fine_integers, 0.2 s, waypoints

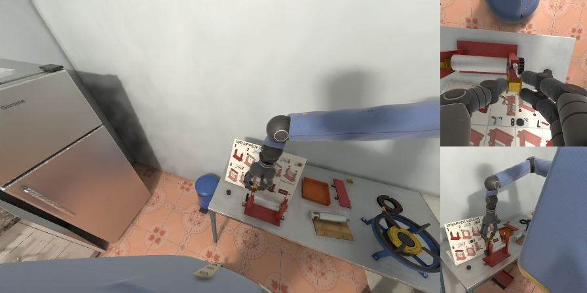R 556 14 218, -3 6 -100, -5 100 6, 18, tips 0 -20 175, 15 20 178, -15 20 178. Camera 134 27 876, 66 28 -70, 38 -92 0
55567,1384,21817,830,-31078,-930,1757,0,-1988,17549,1517,2032,17761,-1517,2005,17771

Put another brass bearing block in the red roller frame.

55097,1498,21023,731,-31140,-1023,303,0,857,16218,1517,-627,16570,-1517,-653,16579
